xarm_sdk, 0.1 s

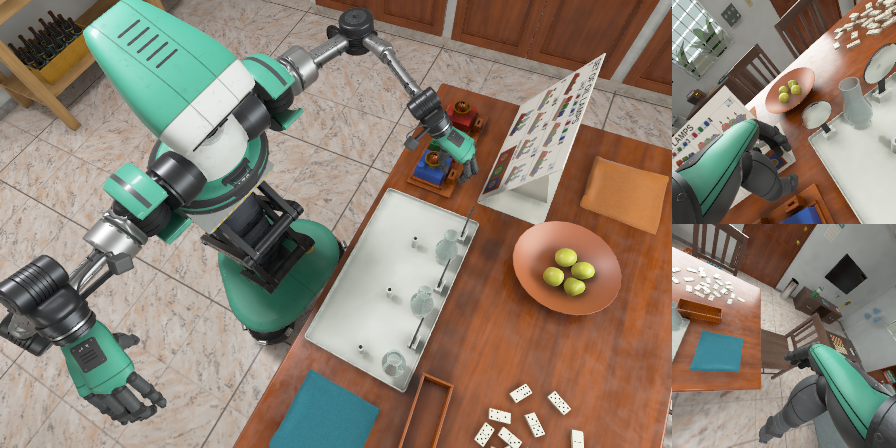R 397 -417 435, -1 -1 -100, 94 -34 0, 96, tips 15 -12 123, 21 106 124, 4 106 125, -13 107 122, -28 104 102. L 541 371 170, 5 1 -100, -99 -11 -5, 34, tips 15 -22 124, 24 -71 125, 6 -71 125, -10 -40 64, -21 -39 58. Base. Camera 755 -260 1092, -36 31 -88, 78 62 -10
right.set_servo_cartesian([397.1, -417.4, 434.9, -179.7, 0.4, 70.1])
right.set_gripper_position(850)
right.move_thumb(15.0, -12.1, 123.1)
right.move_index(21.1, 105.7, 124.2)
right.move_middle(4.0, 106.3, 125.3)
right.move_ring(-12.5, 106.7, 121.6)
right.move_little(-28.1, 104.4, 102.2)
left.set_servo_cartesian([540.6, 370.8, 169.5, -177.2, 0.2, -83.8])
left.set_gripper_position(297)
left.move_thumb(15.2, -22.4, 124.2)
left.move_index(24.3, -71.0, 125.4)
left.move_middle(6.1, -71.0, 125.1)
left.move_ring(-10.0, -40.4, 64.3)
left.move_little(-21.3, -39.1, 58.1)
base.move(0.0, 0.0, 0.0)

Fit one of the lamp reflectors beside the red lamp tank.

right.set_servo_cartesian([397.2, -417.5, 434.8, -179.7, 0.4, 70.1])
right.move_thumb(14.9, -12.0, 123.1)
right.move_index(21.1, 105.6, 124.3)
right.move_ring(-12.6, 106.7, 121.6)
left.set_servo_cartesian([583.0, 340.7, 180.1, -175.7, 0.3, -82.3])
left.set_gripper_position(299)
left.move_thumb(15.4, -22.3, 124.2)
left.move_index(23.3, -70.9, 125.4)
left.move_middle(6.1, -71.1, 125.1)
left.move_ring(-10.0, -40.4, 65.8)
left.move_little(-21.1, -39.2, 59.0)
